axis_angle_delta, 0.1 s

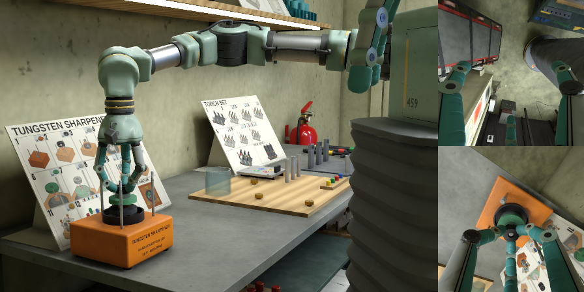R 628 -255 150, 0 0 -100, 76 -65 0, 21, tips 0 -18 146, 16 9 146, -17 10 146. L 346 358 387, 0 0 -100, 0 -100 0, 142, tips 0 82 147, 71 -41 147, -71 -41 147. Base. Camera 604 796 397, -17 -97 -16, -99 17 0

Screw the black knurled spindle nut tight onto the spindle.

right position: -0.1 0.0 0.1; rotation: 0.00 0.00 -1.00 32.0; gripper: 0.7; thumb: 0.0 1.1 -0.6; index: -1.5 -0.8 -0.8; middle: 1.5 -0.9 -0.7
left position: 0.0 0.0 0.0
base: 0.0 0.0 0.0
